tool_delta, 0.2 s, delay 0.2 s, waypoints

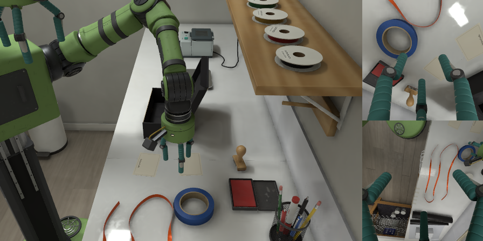R -279 254 566, 0 100 0, 72 0 69, 102. L -6 604 633, 0 100 0, -95 0 32, 59. Camera 742, 0 60 80, 100 0 0

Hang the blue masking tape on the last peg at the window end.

R500500500 L510486560499500464500
